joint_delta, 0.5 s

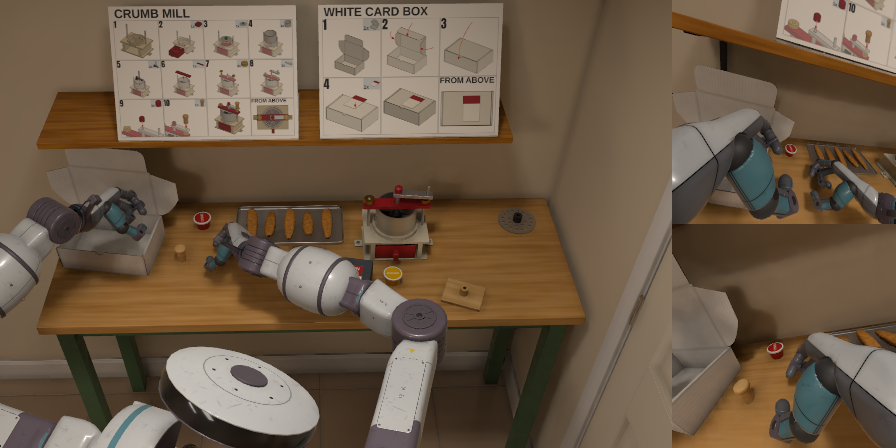R joints 123 2 -95 78 51 -37 103, 805 414 871, -9 69 -72, 99 15 2, 23, tips 24 28 134, 25 89 135, 9 55 92. L joints 127 95 -79 110 92 -46 61, 703 523 1043, 35 -61 -71, -87 -50 1, 22, tips 24 -29 133, 25 -88 135, 9 -54 93. Torso joints 281. Base. Camera -400 -335 2303, 69 23 -69, 32 -95 1

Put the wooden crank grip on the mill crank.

R445453538461438485506501t500500500m500500500 L499500499500500502500501t500500500m500500500 T501 B500500500
